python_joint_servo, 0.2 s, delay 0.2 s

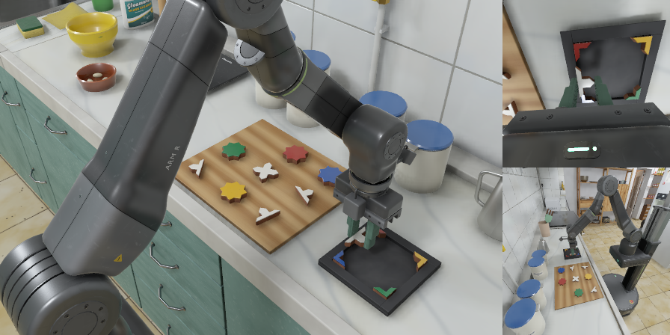R joints 2 47 87 0 45 -3, 563 -78 47, 0 0 -100, 2 -100 0, 27. Torso joints 481. Base. Camera -22 -480 773, 49 60 -63, 76 -65 -2
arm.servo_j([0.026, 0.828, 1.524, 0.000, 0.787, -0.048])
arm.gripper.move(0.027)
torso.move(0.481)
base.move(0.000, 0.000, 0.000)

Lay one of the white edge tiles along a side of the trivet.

arm.servo_j([0.025, 0.847, 1.524, 0.000, 0.769, -0.047])
arm.gripper.move(0.017)
